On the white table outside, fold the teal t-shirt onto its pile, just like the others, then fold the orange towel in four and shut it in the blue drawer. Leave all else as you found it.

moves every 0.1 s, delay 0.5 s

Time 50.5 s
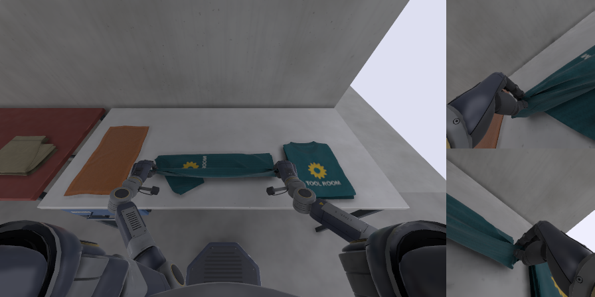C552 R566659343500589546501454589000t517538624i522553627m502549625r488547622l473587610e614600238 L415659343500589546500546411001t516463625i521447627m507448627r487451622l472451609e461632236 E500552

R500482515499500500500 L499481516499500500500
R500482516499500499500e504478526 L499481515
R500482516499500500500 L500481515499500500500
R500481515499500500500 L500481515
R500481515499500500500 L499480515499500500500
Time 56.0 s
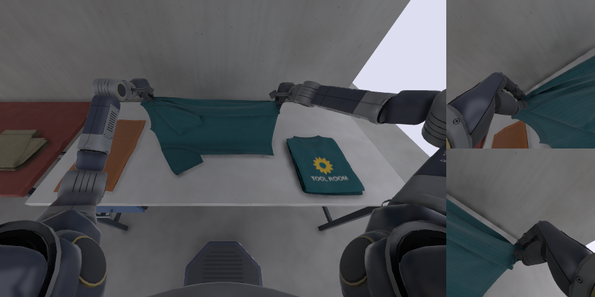C552 R566604403500593538501462593000t517538624i522553627m502549625r488547622l473587610e601538294 L415600404500593538500538407001t516463625i521447627m507448626r487451622l472451609e405596290 E500552

R500500482e511504491 L500501482
R500500476e515509488 L501501476
R500501476499500499500e515509487 L501502475499501500500
R500507478e512510490 L500507478
R500513481501499500500e511513491 L500513482501500500500
R500516483e510517492 L500517483
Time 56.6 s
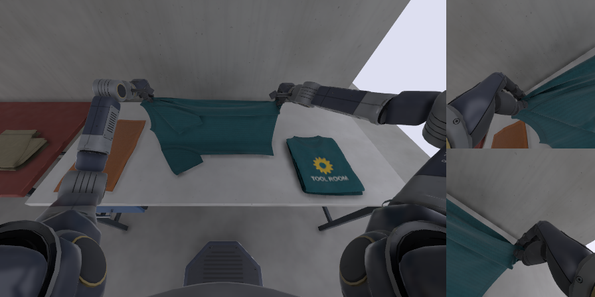C552 R566604402500593538501462593000t517538624i522553627m502549625r488547622l473587610e602539293 L415600402500593538500538407001t516463625i521447627m507448626r487451622l472451609e405597289 E500552

R500516483501500500500 L500517483501500500500
R500515482 L500516483
R501515482501500500500 L500516482501500500500
R500515482 L500516482501500500500
R500516482501500500500 L500517482501500500500
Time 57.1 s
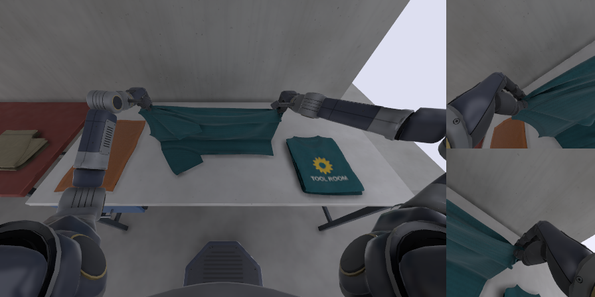C552 R566608391501593538500462593000t517538624i522553627m502549625r488547622l473587610e610544286 L415604391500592538500538408001t516463625i521447627m507448626r487451622l472451609e404605280 E500552

R500516483e506519490 L499517483501500500500e505507490
R500516483501500500500e505518490 L499516483501500500500e508512481
R500515482e505520488 L500516482
R500515482501500500500e505520487 L500517482501501500500
R500516482e503520488 L500517482501501500500
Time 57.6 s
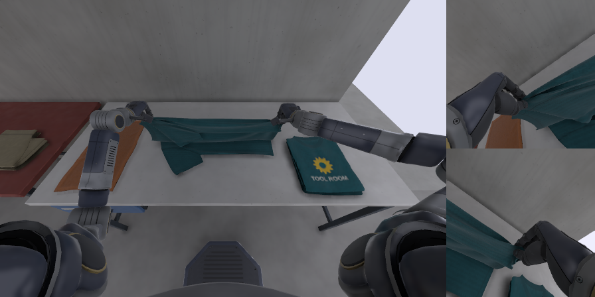C552 R566616381501592540500460592000t517538624i522553627m502549625r488547622l473587610e616555280 L415613382500592540500540408001t516463625i521447627m507448626r487451622l472451609e407614270 E500552

R500516482501500500500e503520486 L500517482501500500500
R500515483502500500500e503519485 L500516482501500500500
R500516482 L499516482501500500500
R501516482 L499516483501500500500
R500515483501500500500 L500517483501500500500
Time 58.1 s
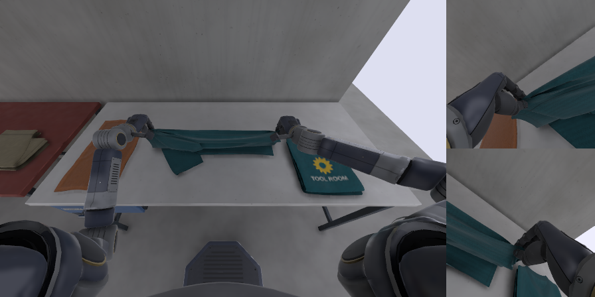C552 R566626371500591542500458591000t517538624i522553627m502549625r488547622l473587610e620569271 L415624372500591542499542409001t516463625i521447627m507448626r487451622l472451609e414624256 E500552

R500515483 L500517482501500500500
R500515482501500500500 L499517482501500500500
R500516482501500500500e498518481 L499516483501500500500
R500516483501500500500e497517481 L500516483501500500500
R500515483501500500500e496517480 L500517482501500500500
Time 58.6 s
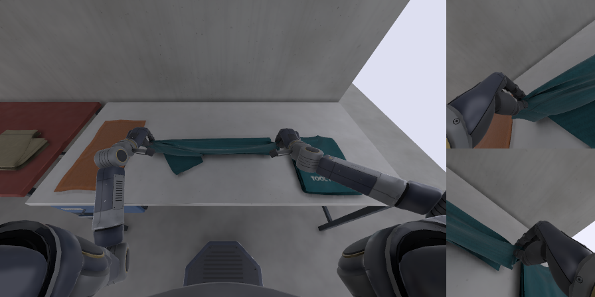C552 R566634363500590543500457590000t517538624i522553627m502549625r488547622l473587610e621577264 L415633364500590544499544410001t516463625i521447627m507448626r487451622l472451609e423629247 E500552

R500515482501500500500e495516479 L499517482501500500500
R500516482501500501500e494515479 L499516483501500500500
R500515483502500500500e493515479 L500517483501500500500
R500515483e493514479 L500517482501500500500
R500515483501500500500e494510482 L499517482501500500500
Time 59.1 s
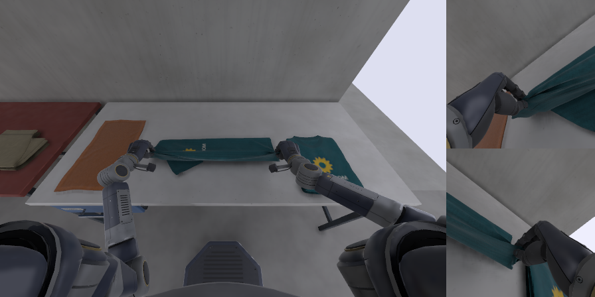C552 R566643354501589545500455589000t517538624i522553627m502549625r488547622l473587610e620588253 L415642355500589546499546411001t516463625i521447627m507448627r487451622l472451609e438632239 E500552

R500516483e494508483 L499517483501500500500
R500516482501500500500e492509481 L499517483501500500500
R500516482e491510479 L499517482501500500500
R499515483501500500500e493507484 L500516483
R499509489e497502492 L499510488501500500500
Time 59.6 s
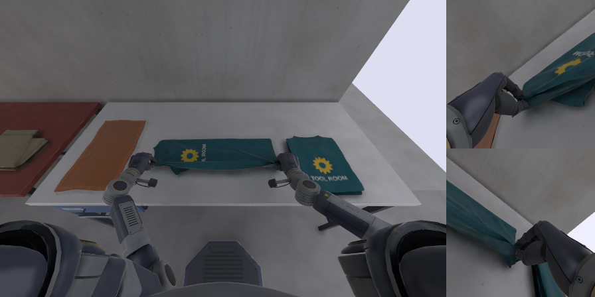C552 R566652345501588548499452588000t517538624i522553627m502549625r488547622l473587610e616597241 L415652346500588548499548412001t516463625i521447627m507448627r487451622l472451609e456632237 E500552

R500503496e500500499 L499504495
R500500499e501499501
Re501499501
R500499499
hold
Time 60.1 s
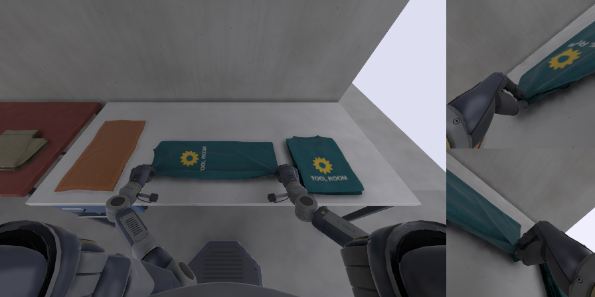C552 R566661336500587550500450587000t517538624i522553627m502549625r488547622l473587610e612602230 L415661337500587550499550413001t516463625i521447627m507448627r487451622l472451609e469630238 E500552

Rt504540477i496472486 Lt505455475
Rt502528486i498483492m502497496r499508501l500498500e502498503 Lt503468485i498516493m498507495r500495500l498494501
Rt499504497i499503498m501512500r499517501l500493500e504496506 Lt500494496i500495500m498492499r499482502l498484501
Rt497485500i499516499m500518500r498525501l501491500 Lt499514499i501483499m498484499r500480501l500478500
Rt496480500i498516498m501521500r499518499l500493499 Lt500519500i502482500m498486499r501482499
Rt497479501i497517498m501516500r500509499l499498499 Lt500521500i501484498m499486499
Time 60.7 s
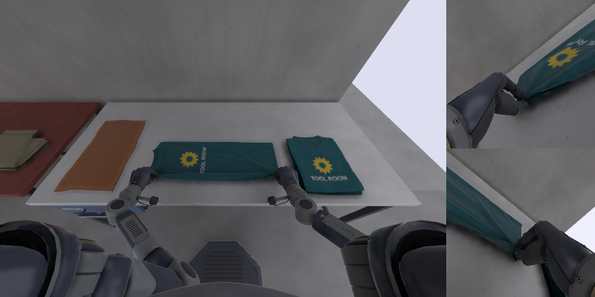C552 R566662335500587549500451587000t517538624i522553627m502549625r488547622l473587610e612602230 L415662336500587550499550413001t516463625i521447627m507448627r487451622l472451609e470629238 E500552

Rt499492501i499507500m501507500r501504499l499501499 Lt500508500i500494499m499493500l501494499
Rl500499499
Rt501502500i500498501m500499500 Lt500498500i500501500
Rt501502500l501498500e502497504 Ll500499500
Ri500499500e504495506
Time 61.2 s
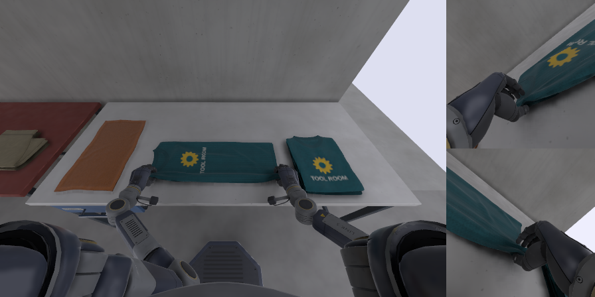C552 R566662335501587549500451587030t515524624i522569625m503569625r486570622l472577610e613601231 L415662336500587550499550413030t515476625i521430626m504432625r487430622l472429610e469629238 E500552

R500499498
L499499498
hold
hold
L500500499
